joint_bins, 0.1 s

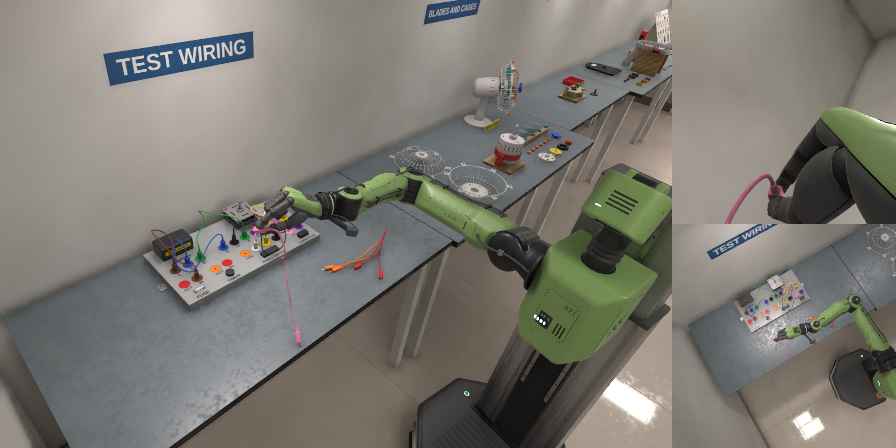R joints 12 88 107 -22 86, 595 -462 354, 90 -10 -42, 42 -2 91, 0, tips 15 35 124, 16 55 126, 6 45 63, -10 43 56. Torso joints 483. Base. Camera 955 219 957, -50 -62 -61, -81 58 9

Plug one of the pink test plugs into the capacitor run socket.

126 128 121 142 132 0 128 128 128 128 128 128 128 128 128 128 128 128 128 128 128 128
